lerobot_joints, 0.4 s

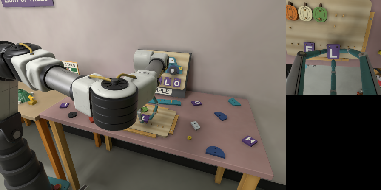R joints 104 117 -100 113 -95 90 -58, 256 -550 61, -1 0 -100, -57 -82 0, 44, tips 0 -30 199, 27 15 200, -21 12 198. Torso joints 300. Base. Camera -399 -701 546, 86 20 -47, 22 -97 -1
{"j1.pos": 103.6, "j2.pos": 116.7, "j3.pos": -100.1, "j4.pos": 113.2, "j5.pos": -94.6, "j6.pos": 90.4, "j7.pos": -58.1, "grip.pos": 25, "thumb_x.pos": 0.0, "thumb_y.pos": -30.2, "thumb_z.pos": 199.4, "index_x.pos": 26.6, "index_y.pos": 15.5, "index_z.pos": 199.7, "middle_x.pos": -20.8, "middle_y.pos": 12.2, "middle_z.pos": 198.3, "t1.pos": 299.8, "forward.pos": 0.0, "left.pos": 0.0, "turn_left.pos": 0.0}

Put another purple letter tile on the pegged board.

{"j1.pos": 101.2, "j2.pos": 118.2, "j3.pos": -100.9, "j4.pos": 111.7, "j5.pos": -95.3, "j6.pos": 86.7, "j7.pos": -58.8, "grip.pos": 16, "thumb_x.pos": 0.0, "thumb_y.pos": -26.5, "thumb_z.pos": 198.1, "index_x.pos": 21.8, "index_y.pos": 10.2, "index_z.pos": 198.6, "middle_x.pos": -20.3, "middle_y.pos": 11.8, "middle_z.pos": 198.0, "t1.pos": 292.7, "forward.pos": 0.0, "left.pos": 0.0, "turn_left.pos": 0.0}
